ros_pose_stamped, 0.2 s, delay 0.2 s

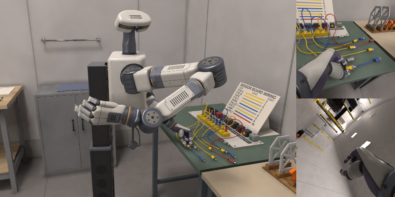R -99 -525 453, -76 60 25, -60 -79 8, 12, tips 15 28 125, 15 66 125, 6 44 74, -10 40 66, -22 39 59. L 384 23 21, 18 -59 -79, -96 -29 0, 2, tips 15 -33 125, 17 -57 126, 6 -44 68, -10 -40 60, -21 -40 54. Base. Camera 58 -1311 710, 6 96 -29, 100 -7 0
right_pose: {position: {x: -0.0993, y: -0.5246, z: 0.4527}, orientation: {x: -0.569, y: 0.224, z: 0.757, w: 0.229}}
right_gripper: {position: 0.0121}
right_thumb: {thumb_x: 0.0151, thumb_y: 0.0277, thumb_z: 0.1246}
right_index: {index_x: 0.0152, index_y: 0.0659, index_z: 0.1253}
right_middle: {middle_x: 0.0065, middle_y: 0.0438, middle_z: 0.0738}
right_ring: {ring_x: -0.0100, ring_y: 0.0405, ring_z: 0.0662}
right_little: {little_x: -0.0216, little_y: 0.0388, little_z: 0.0591}
left_pose: {position: {x: 0.3844, y: 0.0228, z: 0.0206}, orientation: {x: 0.759, y: -0.564, z: 0.260, w: 0.194}}
left_gripper: {position: 0.0025}
left_thumb: {thumb_x: 0.0153, thumb_y: -0.0329, thumb_z: 0.1247}
left_index: {index_x: 0.0167, index_y: -0.0570, index_z: 0.1264}
left_middle: {middle_x: 0.0063, middle_y: -0.0437, middle_z: 0.0678}
left_ring: {ring_x: -0.0097, ring_y: -0.0397, ring_z: 0.0599}
left_little: {little_x: -0.0212, little_y: -0.0396, little_z: 0.0542}
base: {forward: 0.0000, left: 0.0000, turn_left: 0.000}

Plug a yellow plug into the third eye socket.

right_pose: {position: {x: -0.0991, y: -0.5246, z: 0.4528}, orientation: {x: -0.569, y: 0.224, z: 0.757, w: 0.229}}
right_gripper: {position: 0.0124}
right_thumb: {thumb_x: 0.0150, thumb_y: 0.0281, thumb_z: 0.1247}
right_index: {index_x: 0.0152, index_y: 0.0658, index_z: 0.1253}
right_middle: {middle_x: 0.0064, middle_y: 0.0439, middle_z: 0.0740}
right_ring: {ring_x: -0.0100, ring_y: 0.0405, ring_z: 0.0658}
right_little: {little_x: -0.0213, little_y: 0.0390, little_z: 0.0592}
left_pose: {position: {x: 0.4123, y: 0.0339, z: 0.0876}, orientation: {x: 0.752, y: -0.607, z: 0.217, w: 0.133}}
left_gripper: {position: 0.0000}
left_thumb: {thumb_x: 0.0162, thumb_y: -0.0449, thumb_z: 0.1217}
left_index: {index_x: 0.0177, index_y: -0.0450, index_z: 0.1224}
left_middle: {middle_x: 0.0063, middle_y: -0.0443, middle_z: 0.0638}
left_ring: {ring_x: -0.0098, ring_y: -0.0407, ring_z: 0.0573}
left_little: {little_x: -0.0212, little_y: -0.0406, little_z: 0.0523}
base: {forward: -0.0001, left: 0.0001, turn_left: 0.000}
